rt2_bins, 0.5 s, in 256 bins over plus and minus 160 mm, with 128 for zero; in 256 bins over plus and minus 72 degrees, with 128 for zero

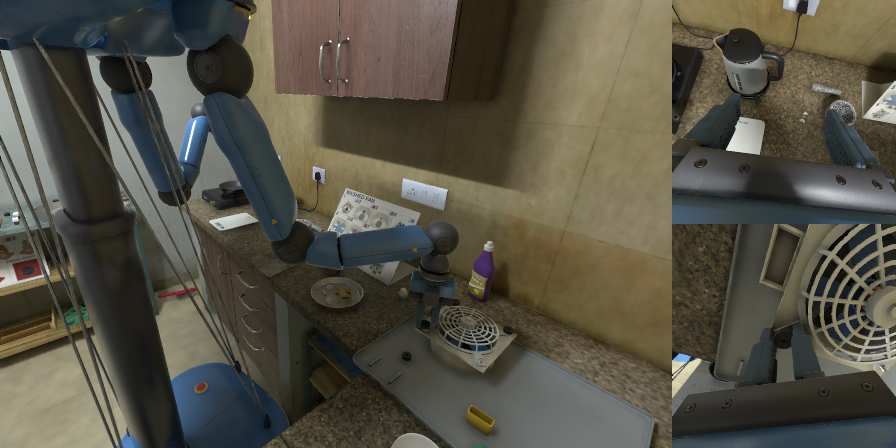R 334 -576 822, 0 0 -100, 36 -93 0, 21. L 513 338 1087, 70 -12 -71, -16 -99 0, 94. Base. Camera -283 -775 1326, 73 57 -39, 63 -78 3

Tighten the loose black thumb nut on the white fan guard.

0 128 128 128 128 128 29 208 128 128 128 128 128 128 0 128 128 128
